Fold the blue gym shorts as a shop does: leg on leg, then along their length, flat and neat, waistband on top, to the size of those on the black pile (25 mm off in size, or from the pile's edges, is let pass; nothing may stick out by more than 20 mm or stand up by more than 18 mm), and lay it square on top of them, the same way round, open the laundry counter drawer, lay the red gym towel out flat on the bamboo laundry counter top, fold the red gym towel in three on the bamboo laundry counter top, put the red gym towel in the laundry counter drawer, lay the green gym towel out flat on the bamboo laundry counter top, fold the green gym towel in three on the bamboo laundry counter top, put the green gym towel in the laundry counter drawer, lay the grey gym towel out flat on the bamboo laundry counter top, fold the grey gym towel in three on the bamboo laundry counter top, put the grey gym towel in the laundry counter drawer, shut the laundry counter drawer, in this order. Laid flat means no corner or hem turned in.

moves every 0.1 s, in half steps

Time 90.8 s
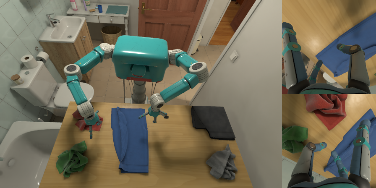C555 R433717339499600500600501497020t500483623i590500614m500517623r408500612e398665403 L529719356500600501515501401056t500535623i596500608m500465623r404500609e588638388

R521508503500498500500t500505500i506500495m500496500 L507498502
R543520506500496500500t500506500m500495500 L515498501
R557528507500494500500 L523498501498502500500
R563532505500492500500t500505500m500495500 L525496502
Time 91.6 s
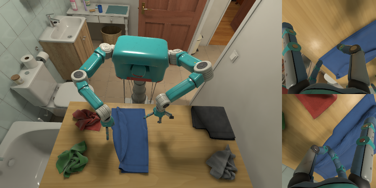C555 R457730341500600500600500507000t500495620i595500610m500504619r408500612e409672397 L538719356500600500514500401056t500535623i596500608m500465623r404500609e596638390

R577542510500492500500t500505497i493500506m500493496r504500503e552518483 L537496501
R577544510500492500500t500496502i503500498m500504503r496500497 L537496501500502500500
R575542513500492498500t500498501i504500496m500503502r496500496 L537496501500506500500
R571542514500492498500i503500497m500502501r496500496 L537498501500508500500
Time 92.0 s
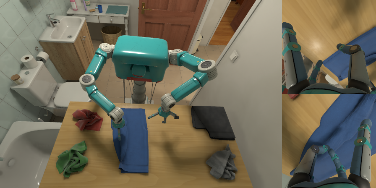C555 R473740343500600500599500513000t500493622i592500612m500506621r409500613e421677394 L546719355500600499512499401056t500535623i596500608m500465623r404500609e603638393

R569538512500492500500t500504497i501500499m500496497r499500499 L537498501500508500500
R563536512498492500500t500498501i506500495m500502502r495500496 L535498502500506500500
R554532511498494500500 L533498500500506500500e519496512
R544526512500496500500i506500495r493500494 L527496502500506500500
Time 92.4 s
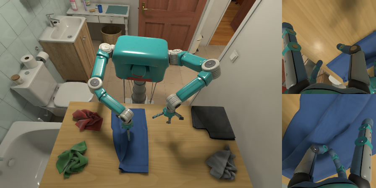C555 R487749346500600500598500518002t500493622i594500610m500508622r407500611e432683393 L554720355500600500507500400056t500535623i596500608m500465623r404500609e608638395

R527514508i502500498r497500497 L515496503
hold
hold
hold
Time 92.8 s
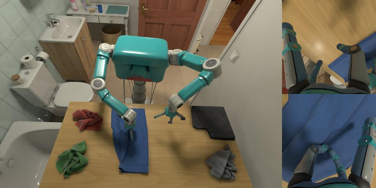C555 R491751346500600500598500519004t500491623i596500609m500509623r404500609e436684393 L556719355500600500506500400056t500535623i596500608m500465623r404500609e610638396

L500496502
hold
hold
L500496502
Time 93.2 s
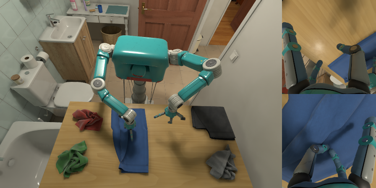C555 R491751346500600500598500519004t500491623i596500609m500509623r404500608e436684393 L556719355500600500506500400056t500535623i596500608m500465623r404500609e610638396

hold
L500496502
hold
hold
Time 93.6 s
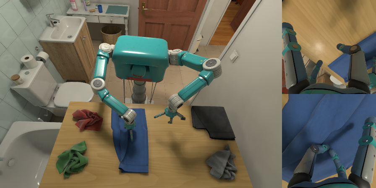C555 R491751346500600500598500519004t500491623i596500609m500509623r404500608e435684393 L556719355500600500506500400056t500535623i596500608m500465623r404500609e610638396

R500500502
R500502502
R500504502500498500500
R500506502
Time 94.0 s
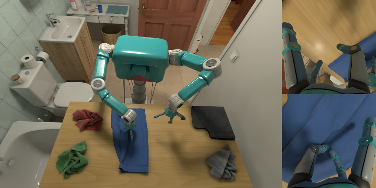C555 R491752346500600500598500520004t500491623i596500609m500509623r404500608e436685393 L556719355500600500506500400056t500535623i596500608m500465623r404500609e610638396

R500506502
R500504502
R500504500
R500506500
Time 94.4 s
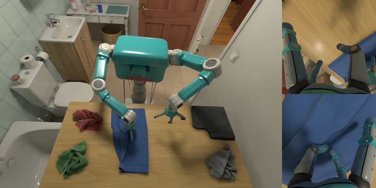C555 R491753346500600500598500520004t500491623i596500609m500509623r404500608e436686393 L556719355500600500506500400056t500535623i596500608m500465623r404500609e610638396

R500506502
R499504502
R499504502
R499506502
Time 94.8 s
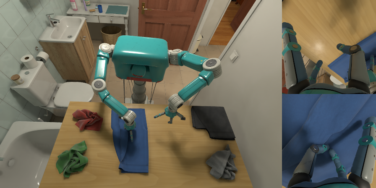C555 R491755346500600500598500520004t500492623i596500609m500509623r404500608e436687393 L556719355500600500506500400056t500535623i596500608m500465623r404500609e610638396

R500496502
hold
hold
Rt500500501
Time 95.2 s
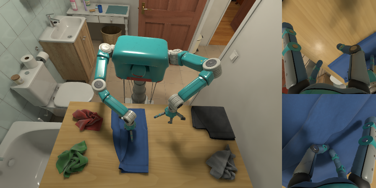C555 R491755346500600500598500520004t500491623i596500609m500508623r404500608e436687393 L556719355500600500506500400056t500535623i596500608m500465623r404500609e610638396

hold
hold
R498492500497500505500t500494500m500506500
R496488501497500511500t500484500m500516500
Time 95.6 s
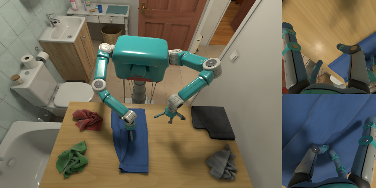C555 R490754346499600499598502520005t500491623i596500609m500509623r404500608e436686393 L556719355500600500506500400056t500535623i596500608m500465623r404500609e610638396

R497486503497500513500t500476499m500524499
R497484503497500515500t500483499m500517500
R497486503496500517500t500492499
R497488503496500517500t500499500
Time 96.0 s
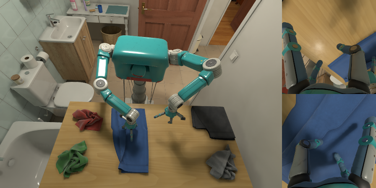C555 R489752346487599497597513520046t500470623i596500609m500529623r404500608e440684393 L556719355500600500506500400056t500535623i596500608m500465623r404500609e610638396

R496492501496502517500
R496494501496502519500
R496494501496500519500
R494496501496500519500
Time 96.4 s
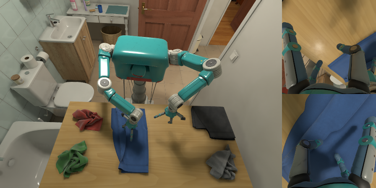C555 R488751346473596494594527519046t500470623i596500609m500530623r404500608e446682393 L556719355500600500506500400056t500535623i596500608m500465623r404500609e610638396

R494496499496500517500
R496496499496500515500
R496496499497500515500
R498498500497500513500
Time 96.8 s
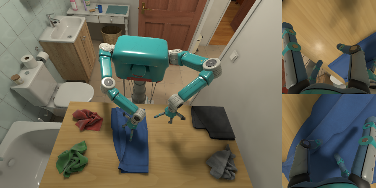C555 R486751346462592492590539518046t500470623i596500609m500530623r404500608e452682394 L556719355500600500506500400056t500535623i596500608m500465623r404500609e610638396

hold
R499496502
hold
hold
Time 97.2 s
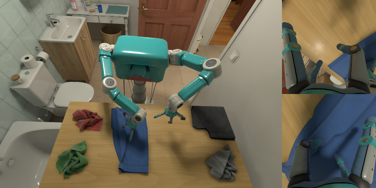C555 R486751346459591491589542517046t500470623i596500609m500530623r404500608e453683394 L556719355500600500506500400056t500535623i596500608m500465623r404500609e610638396

hold
hold
R500498502
R501500504
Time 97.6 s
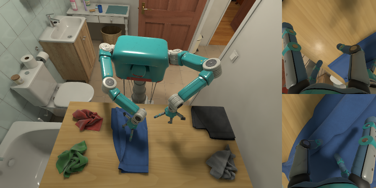C555 R486751345459591491589542517046t500470623i596500609m500530623r404500608e453683394 L556719355500600500506500400056t500535623i596500608m500465623r404500609e610638396

hold
hold
hold
R494498499
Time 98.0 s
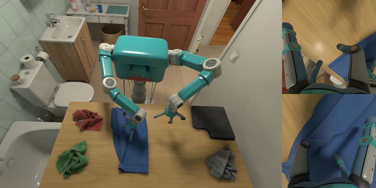C555 R486751346459591491589542517046t500470623i596500609m500530623r404500608e453683394 L556719355500600500506500400056t500535623i596500608m500465623r404500609e610638396

R487498497
R483500496502498501500
R481500496
R479498497
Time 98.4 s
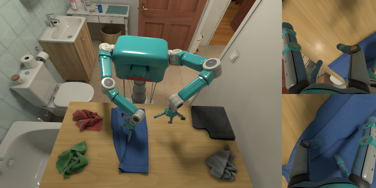C555 R482751345458591492589542519046t500470623i596500609m500530623r404500608e451683394 L556719355500600500506500400056t500535623i596500608m500465623r404500609e610638396

R477496497
R474496496
R474496496
R476496495
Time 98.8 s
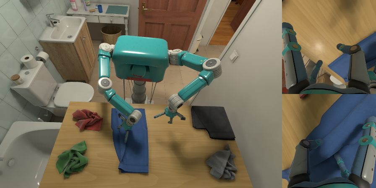C555 R477751343458591492589542519046t500470623i596500609m500530623r404500608e446682393 L556719355500600500506500400056t500535623i596500608m500465623r404500609e610638396

R474498496
R472498496
R472496496e481492496
R475496498e479490499
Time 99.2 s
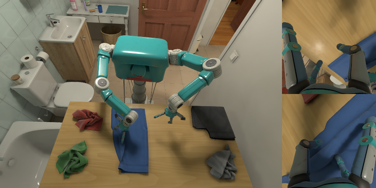C555 R471751342458591492589542519046t500470623i596500609m500530623r404500608e441682392 L556719355500600500506500400056t500535623i596500608m500465623r404500609e610638396

R475496498
R477498497
R477498497
R477496497
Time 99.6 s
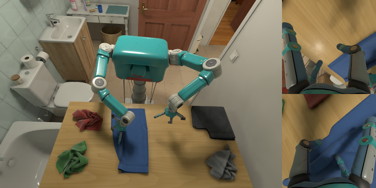C555 R466751341458591492589542519046t500470623i596500609m500530623r404500608e437681392 L556719355500600500506500400056t500535623i596500608m500465623r404500609e610638396

R479496499
R482496500
R485498499
R492498500
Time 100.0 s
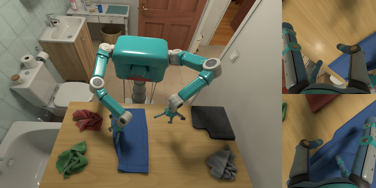C555 R462751341458591492589542519046t500470623i596500609m500530623r404500608e433680392 L556719355500600500506500400056t500535623i596500608m500465623r404500609e610638396

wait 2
R500496502
hold
R499496502
R490496500
R483496498
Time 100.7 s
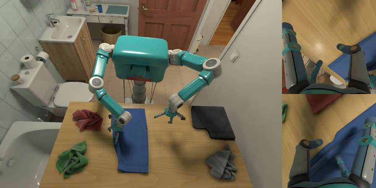C555 R460751340458591492589542518046t500470623i596500609m500530623r404500608e432680392 L556719355500600500506500400056t500535623i596500608m500465623r404500609e610638396

R479498497
R475498498
R473496498
R470496497498502499500m500499500
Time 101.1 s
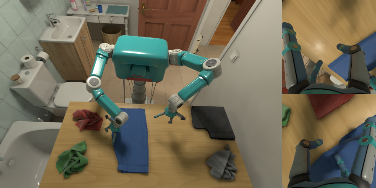C555 R455751339459591492589542518046t500470623i596500609m500530623r404500608e428680393 L556719355500600500506500400056t500535623i596500608m500465623r404500609e610638396

R468494497
R467494498500500500500
R465492498
R469490499
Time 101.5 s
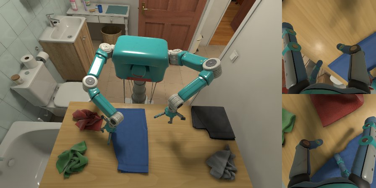C555 R447750338459591492589542518045t500470623i596500609m500529623r404500608e422679393 L556719355500600500506500400056t500535623i596500608m500465623r404500609e610638396

R482484502
R494476510e490478500
R502464516
R501458522
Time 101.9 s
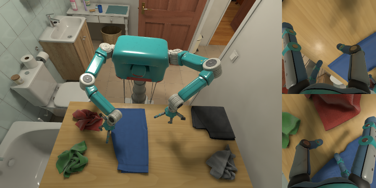C555 R446745341459591491589542518045t500470623i596500609m500529623r404500608e419675394 L556719355500600500506500400056t500535623i596500608m500465623r404500609e610637396

R500462527
R502468524
R504478526
R506484525
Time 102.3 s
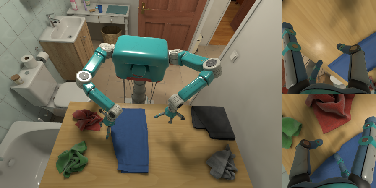C555 R446740345459591491589542518045t500470623i596500609m500529623r404500608e415670395 L556719355500600500506500400056t500535623i596500608m500465623r404500609e610637396

R512488524
R516488523
R520490524
R523490525
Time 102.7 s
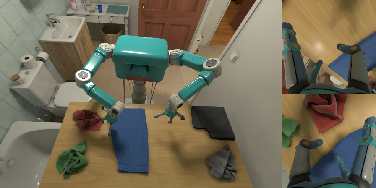C555 R450738351459591492589542518045t500470623i596500609m500529623r404500608e414669395 L556719355500600500506500400056t500535623i596500608m500465623r404500609e610637396

R525492527
R527492524
R528494524
R528494524
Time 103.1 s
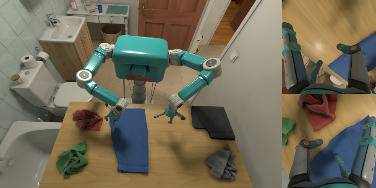C555 R456737356459591492589542518045t500470623i596500609m500529623r404500608e416669395 L556719355500600500506500400056t500535623i596500608m500465623r404500609e610637396

R528496522
R528496520
R526496521
R523496519
